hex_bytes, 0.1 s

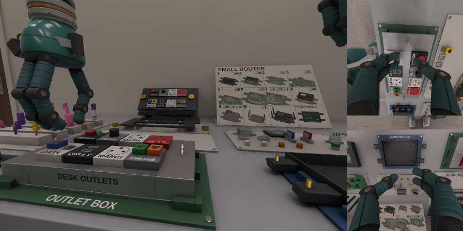R 264 -84 202, 0 100 0, -99 0 11, 30, tips 0 -24 146, 12 23 147, -12 23 147. L -187 42 243, 0 100 -1, 15 1 99, 31, tips 0 26 146, 12 -22 147, -12 -22 146. Base. Camera 132, 0 16 99, 100 0 0

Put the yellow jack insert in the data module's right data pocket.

800800800800800800C1880080080080080080080080080081591D7FD800800800C3E800800800800800800800800800800800800
